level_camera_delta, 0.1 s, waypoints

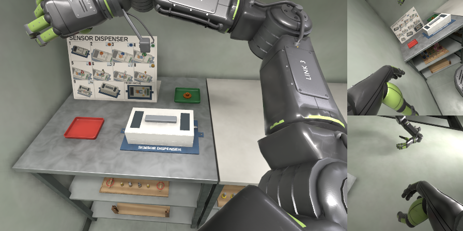R -270 143 393, -82 45 35, -47 -18 -87, 38, tips 15 21 124, 24 73 125, 6 74 125, -10 40 66, -22 39 59. L -480 276 -124, 0 100 0, 7 0 -100, 96, tips 15 12 123, 21 -106 124, 4 -106 125, -13 -107 122, -28 -104 102. Base. Head -36 45. Camera 1350, 0 71 71, 100 0 0

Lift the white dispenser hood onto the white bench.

R502508531460532506499t500500500m500500500r501500500l500499501 L499500500500499501500 B500500501 E501500
